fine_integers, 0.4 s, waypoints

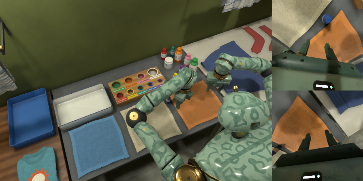R 509 -180 73, 0 -1 -100, -56 -83 1, 50. L 522 24 69, 0 0 -100, 48 -88 0, 50. Base. Camera 79 464 967, 56 -24 -80, -44 -90 -4
50878,-18012,7260,29979,-9184,-35,4959,52178,2416,6850,30400,7807,-76,5035,0,0,0

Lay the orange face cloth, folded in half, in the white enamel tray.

51284,-17156,4927,27150,-15674,-67,4959,52458,893,4992,27972,14206,23,5035,0,0,0
